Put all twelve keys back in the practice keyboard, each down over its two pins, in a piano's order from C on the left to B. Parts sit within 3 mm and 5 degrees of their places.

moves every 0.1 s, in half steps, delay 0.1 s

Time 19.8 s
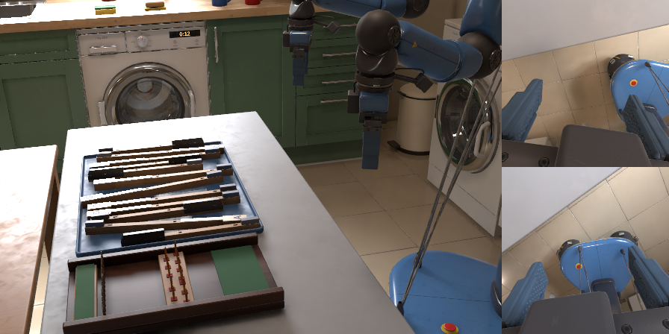C525 R529614636500600500518500598094e605568660 L552614508500600500518500598094e613579554

hold
B501501500
B505503498
L500500500 B510507497
B515511495
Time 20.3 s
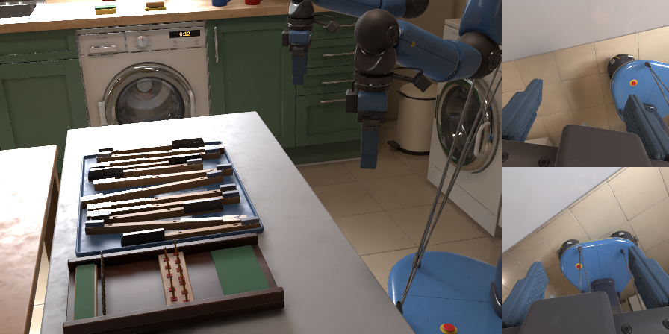C525 R528614636500600500518500598094e602568659 L550614507500600500518500598094e610579553

R495502498 B520514494
B524516493
B528519492
B531521490
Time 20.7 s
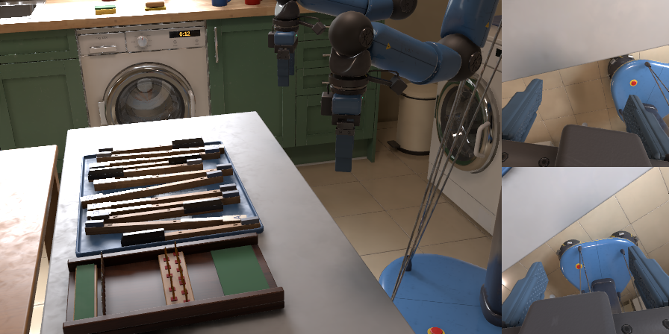C525 R518614633500600500520500598094e595568656 L538614505500600500520500598094e601579550

B533522489
B534523489
B535524489
B535524489
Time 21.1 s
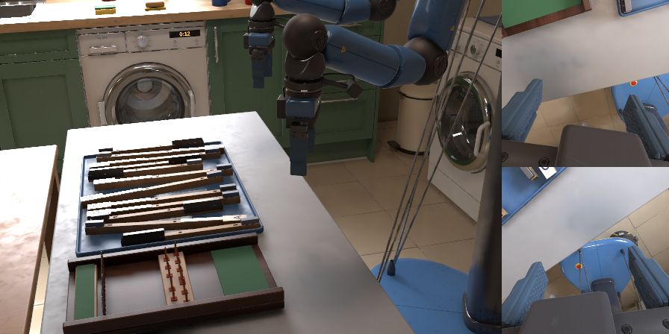C525 R500614631500600500523500597094e576568650 L514614501500600500523500597094e578579544

B535524489
B535523489
B533522490
B530521491
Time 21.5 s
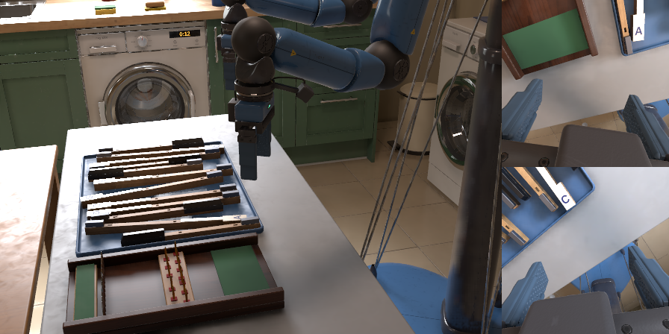C525 R485614629500600500526500596094e564568646 L496614499500600500526500596094e563579540

B527519491
B524516492
B520513494
B515511496
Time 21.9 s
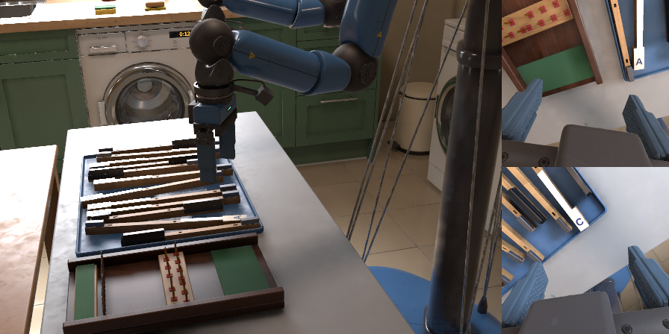C525 R472615627500600500529500596094e551568643 L480615497500600500529500596094e547579537

B511508497
B506504498
hold
hold
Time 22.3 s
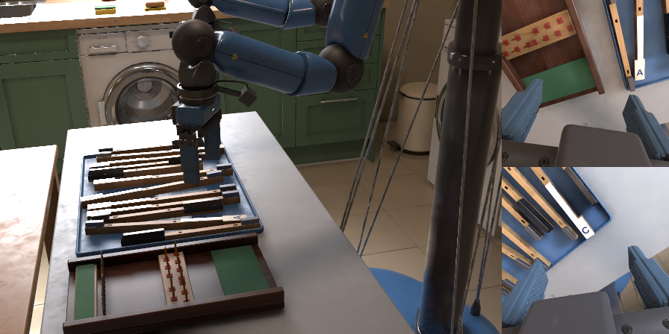C525 R467615627500600500530500596094e545568642 L474615497500600500530500596094e540579535

R514498513 L501498511500506500500
R526500527 L494500519500514500500
R539502542500504500500 L488506525500524500500
R552502558500506500500 L486510528500536500500
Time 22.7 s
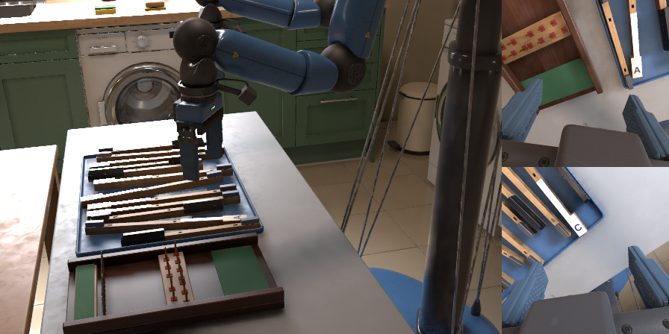C525 R473614633500600500531500595094e551571644 L473615501500600500540500592094e541579537

R564502572500508500500 L487514535500546500500
R572504577500508500500 L488518536500550500460
R576504579500510500500 L490522535501552502460
R578504580502510499500 L489524534501554502460
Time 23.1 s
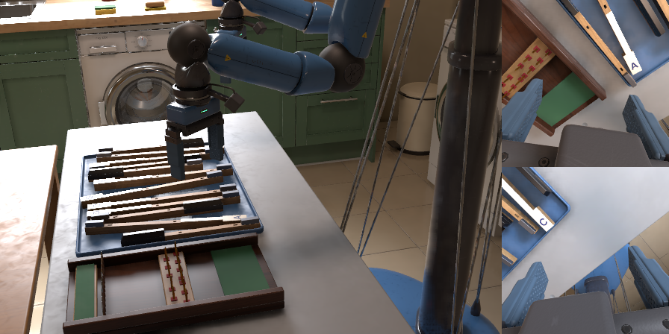C525 R486615647499600500536501593094e562577649 L470618507500600500567500574094e541579538

R576506579502510499500 L488528532500554500500
R573508579500512500500 L485530531500554500460
R573508579499512498500 L487530530500554500460
R574508580501512497500 L489530529500554500462
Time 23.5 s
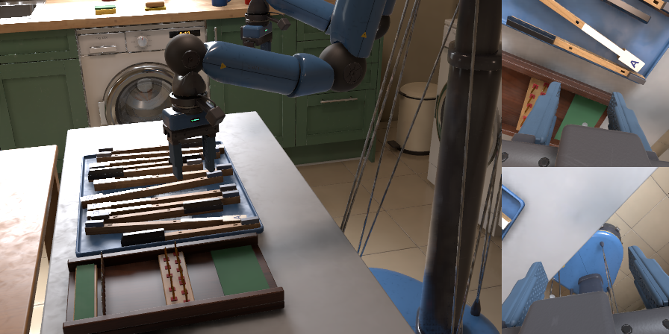C525 R505616667499600499545501589094e581581653 L467626515500600500594500535042e542580541

R574510580502512499500 L489530529501552502500
R574510580502512499500 L489530529501552502500
R575508582502512499500 L490532531500554500500
R574508580502512499500 L489532529498554501500
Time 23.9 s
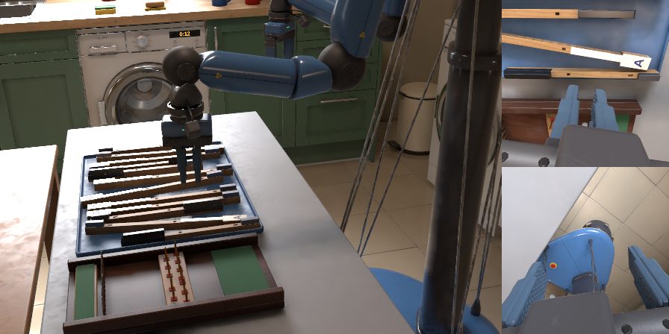C525 R522618685499600499553501585094e591582651 L465633522500600500600500495018e542580542

R574508580502512499500 L488532527498554501500
R574508580502512499500 L489532529500554500500
R576508581502512499500 L489530529500554500500
R578508580502512499500 L490528531500554500500
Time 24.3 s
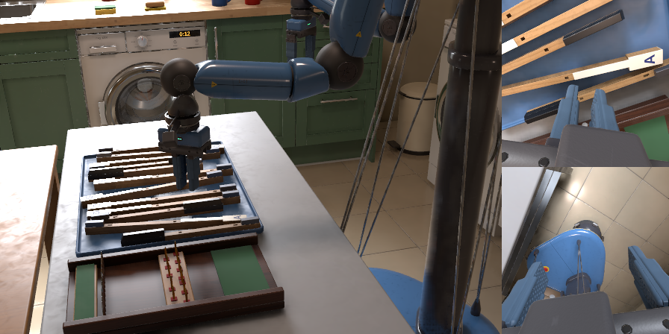C525 R539620702499600499560501580094e595582649 L462640528500600499589500454018e541580544

R582508574502512499500 L488528532501552502500
R585508567502510499500 L488528532501552502500
R590506565501510497500 L488526532500554500500
R591506562501510497500 L486524533500554500500
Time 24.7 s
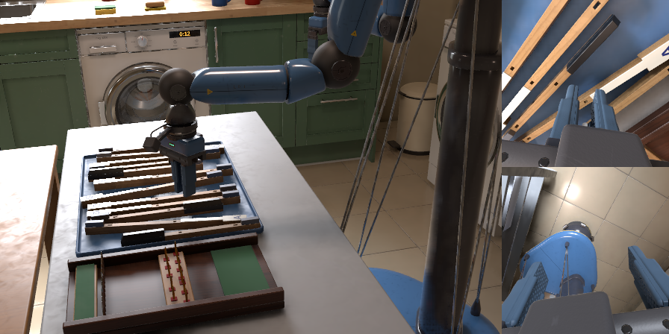C525 R558622717499600499567501574094e594582649 L459647536500600500563500422018e539579545

R590506560502510499500 L484520534500552500500
R584504557502508499500 L486516533500546500500
R571502550501506497500 L489510529500538500500
R557500542 L491504525500530500500
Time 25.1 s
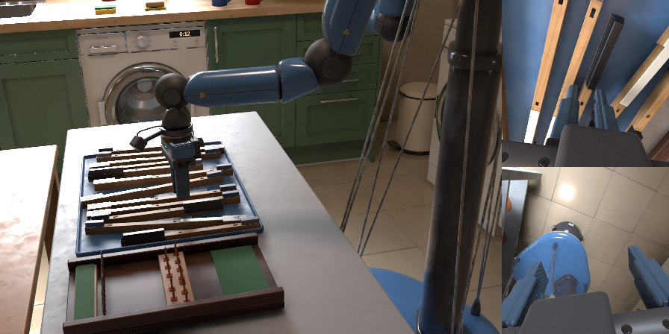C525 R576622729499600499571501570094e593582653 L456650543500600499532499405018e535578546

R541500530 L494504522500520500500
R526500518 L493504517501508502500
R511498508 L496502509
L498500501502500499500
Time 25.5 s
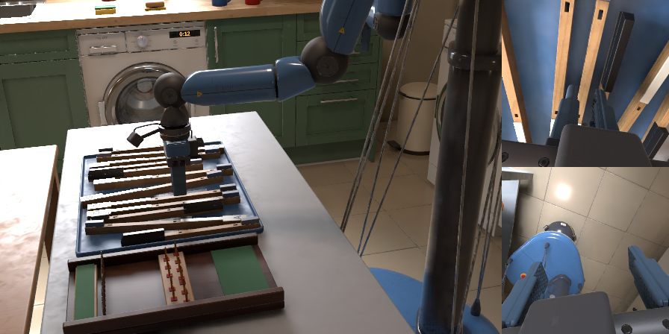C525 R582622733500600500571501570094e593582656 L455651547499600500523500403018e534578547

R500500500
L500500500500500500500
hold
L499506498
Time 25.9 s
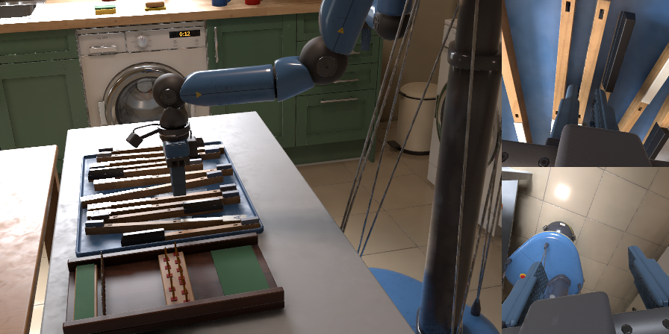C525 R582623733500600500571500570094e593582656 L455651547500600500522500403018e534578547

L496512497
L497518499
L500524500
L500526500
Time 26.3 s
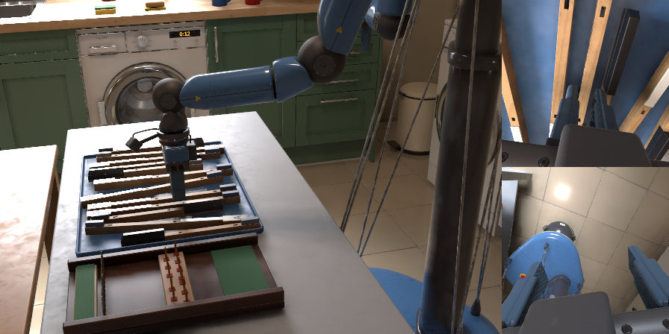C525 R582623733500600500571500570094e593582656 L455655546500600500522500403018e533578547

L500522500
L500514500
L500508500
hold
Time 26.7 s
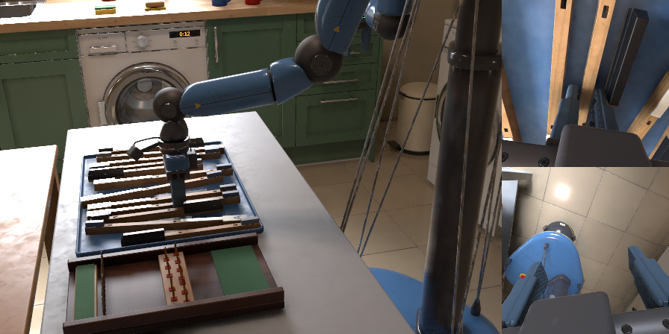C525 R582623733500600500571500570094e593582656 L454659546500600500522500403018e531577547

hold
L500500500
hold
L500500500500500500482
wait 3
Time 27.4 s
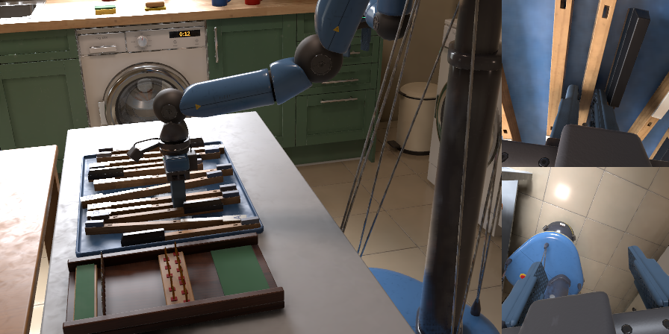C525 R582623733500600500571500570094e593582656 L455659546500600500522500403017e531577547

hold
hold
L500496500
L500484500
L500470500
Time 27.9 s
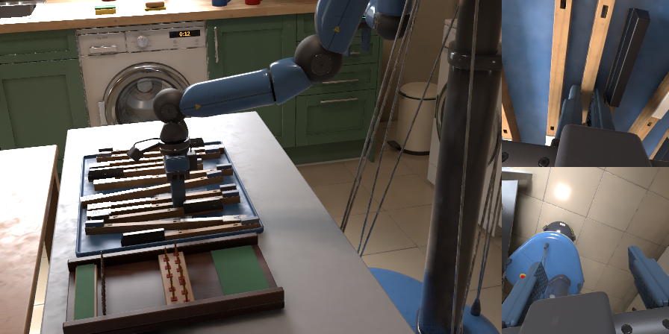C525 R582623733500600500571500570094e593582656 L454659546500600500522500403012e531577547

L502460499
L504456498
L501454490500496500500
L497456479500488500500
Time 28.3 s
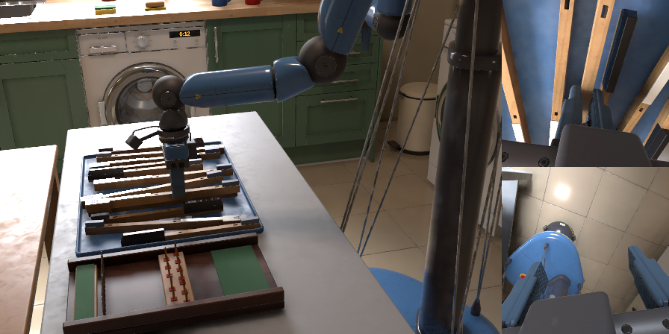C525 R582623733500600500571500570094e593582656 L455650546500600500523500403012e534578547

L498466467500472500500
L498476458500458500500
L498482455500452500500
L497486456500450500500
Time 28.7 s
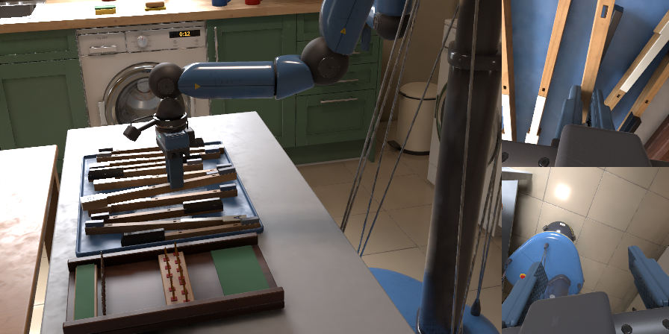C525 R582623733500600500571500570094e593582656 L454643539500600500542500409012e534578545

L498492460500448500500
L499496462500448500500
L499498462500448500500
L498498462498448501500
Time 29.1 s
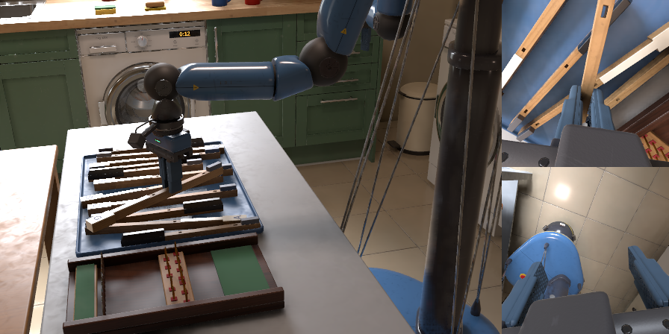C525 R582623733500600500571500570094e593582656 L454641529500600501577501436012e532577542

L498500462498450501500
L499500464500450500500
L500498466500448500500
L497498465500448500500
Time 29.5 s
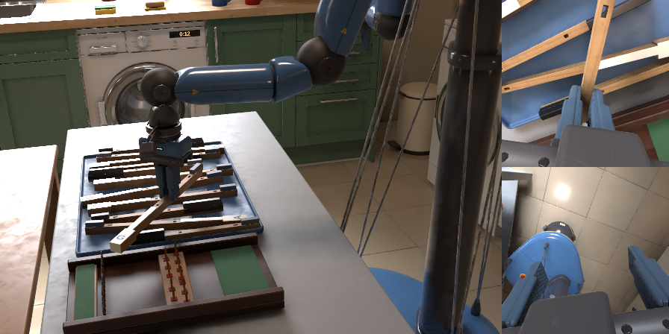C525 R582623733500600500571500570094e593582656 L453642521500600500596500472012e531577540

L497498465500448500500
L500498466497450499500
L500498466497450499500
L498498467500448500500
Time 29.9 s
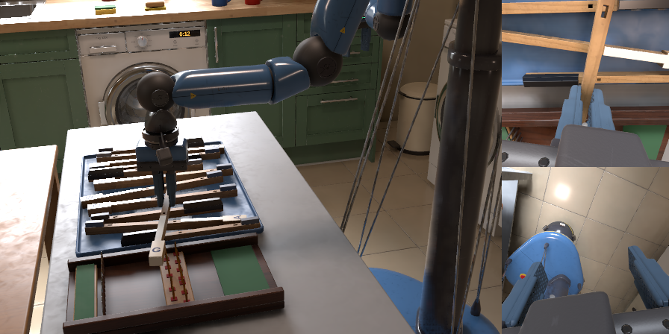C525 R582623733500600500571500570094e593582656 L453642514500600500600500507012e529576538

L498500467500448500500
L500500466500448500500
L500498466500448500500
L500498466500448500500
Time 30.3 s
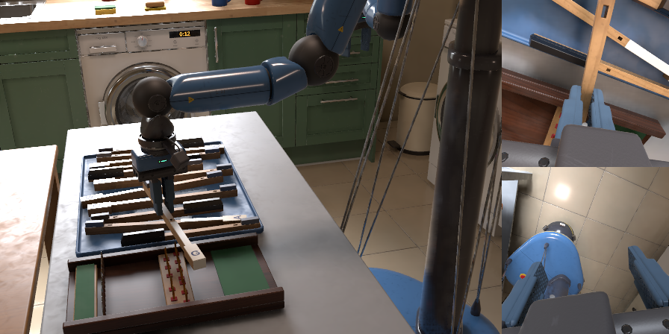C525 R582623733500600500571500570094e593582656 L453642507500600500589500546012e527575535

L500498466498450501500
L499498464498448501500
L497498465500448500500
L499500464500448500500
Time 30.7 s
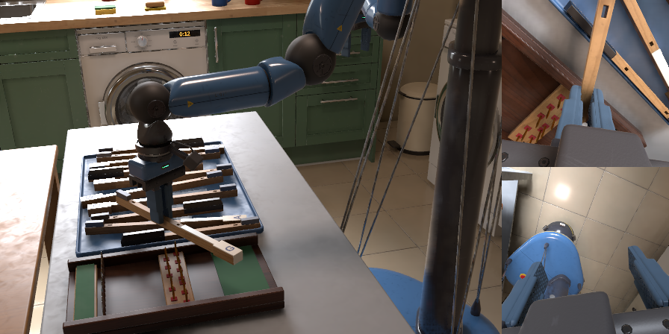C525 R582623733500600500571500570094e593582656 L452641499500600500564501577012e525573531

L498500462500450500500
L498498460500450500500
L498498460500448500500
L498498460500448500500
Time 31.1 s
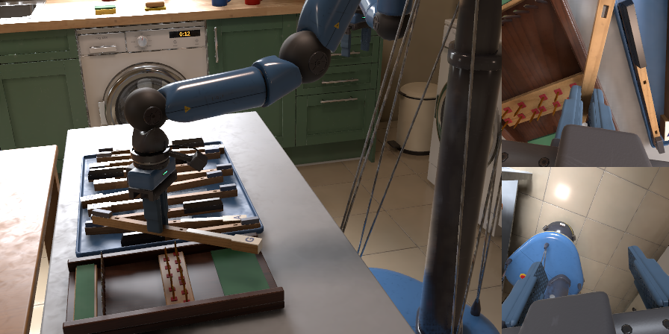C525 R582623733500600500571500570094e593582656 L452641489500600500524500597012e521570526

L498500460500452500500
L498500460500456500500
L500502466500464500500
L500504470500472500500
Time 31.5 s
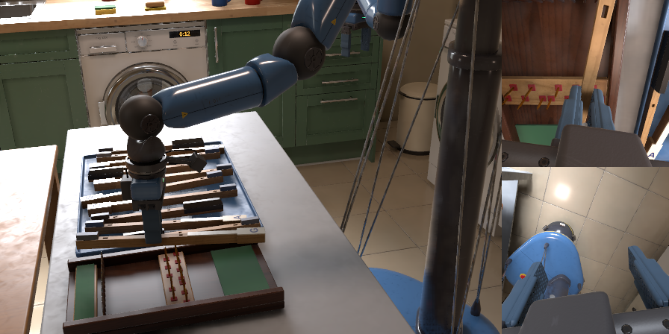C525 R582623733500600500571500570094e593582656 L451642480500600500487500599012e518567521

L498506476498484501500
L499506482
L501504490
hold
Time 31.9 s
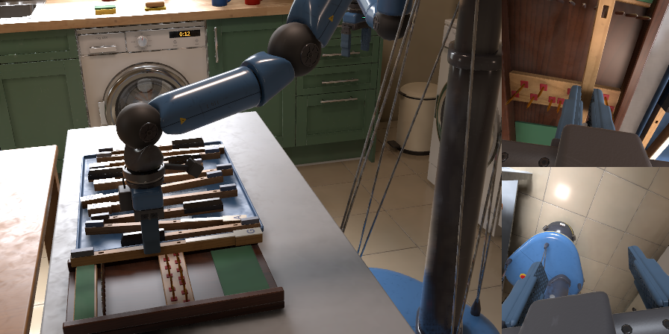C525 R582623733500600500571500570094e593582656 L451643476499600500478500597012e516565518

hold
L500498500501500497500
hold
hold
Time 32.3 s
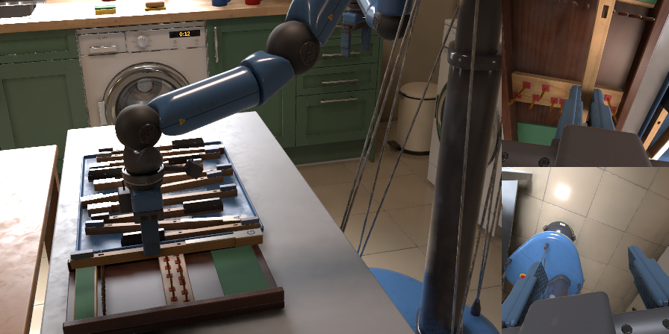C525 R582623733500600500571500570094e593582656 L451643475500600500478500597012e516564518

L500502500
L497506499501498502500
L497508499
L500510500500500500500
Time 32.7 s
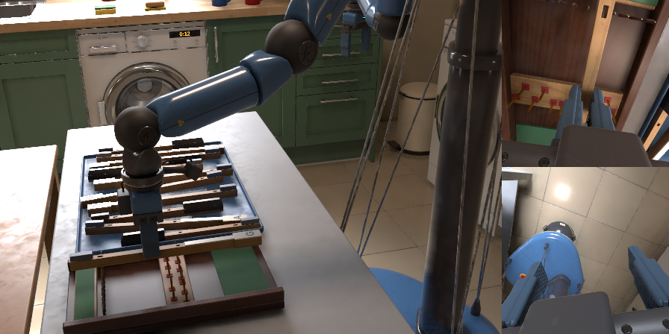C525 R582623733500600500571500570094e593582656 L451645475500600500477500597012e515564517

L500512500
L500514500
L500516500
L501520502
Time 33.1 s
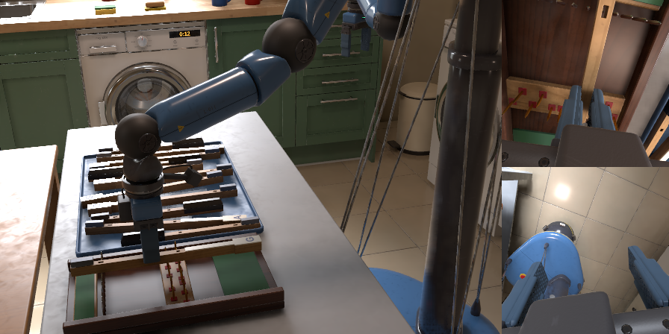C525 R582623733500600500571500570094e593582656 L451648475500600500477500597012e514562516

L501520502
L500516500
L500510500
L500506500
